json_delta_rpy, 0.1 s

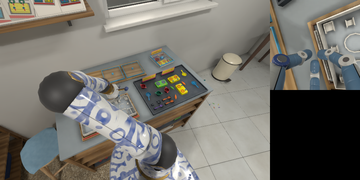R 511 2 80, 32 -33 -89, -54 71 -45, 12, tips 0 -15 147, 12 7 147, -12 7 147. Base. Camera 7 118 782, 55 -27 -79, -44 -90 0

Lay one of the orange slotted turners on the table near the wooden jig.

{"arm": {"position": {"x": -11.7, "y": -24.7, "z": -0.1}, "rotation": {"roll": 0.3, "pitch": 0.4, "yaw": -3.1}, "grip": 0.08}}
